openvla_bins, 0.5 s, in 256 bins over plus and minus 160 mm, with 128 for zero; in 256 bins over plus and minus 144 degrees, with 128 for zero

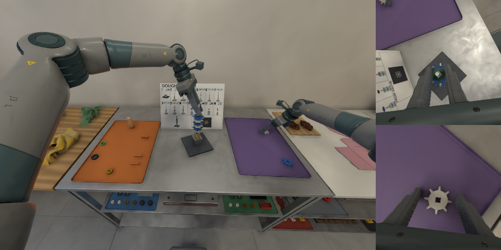R 513 31 848, -21 46 86, 86 -33 39, 74. L 55 -67 617, 41 77 49, -28 62 -74, 25. Base. Head 1 40. Camera 588, 0 -77 -64

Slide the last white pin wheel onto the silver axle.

128 128 128 128 128 128 147 128 131 131 128 128 128 41 128 128 128 128 128
